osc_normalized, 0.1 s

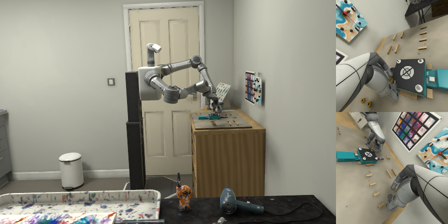R 549 -246 1024, 0 0 -100, 80 59 0, 6, tips 17 35 122, 18 67 124, 7 47 80, -10 44 71. L 626 38 940, -2 -1 -100, -66 75 0, 10, tips 17 -32 122, 18 -69 124, 7 -47 80, -11 -43 71. Base. Camera 315 -2492 1437, -5 98 -18, 100 4 -4

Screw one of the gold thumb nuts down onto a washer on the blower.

[-0.001, -0.006, -0.001, 0.000, 0.000, 0.000, 0.88, 0.000, 0.000, 0.000, 0.000, 0.000, 0.000, 0.000, 0.000, 0.000, 0.000, 0.000, 0.000, 0.009, 0.006, 0.000, 0.001, -0.013, 0.156, 0.81, 0.000, 0.000, 0.000, 0.000, 0.000, 0.000, 0.000, 0.000, 0.000, 0.000, 0.000, 0.000, 0.000, 0.000, 0.001]
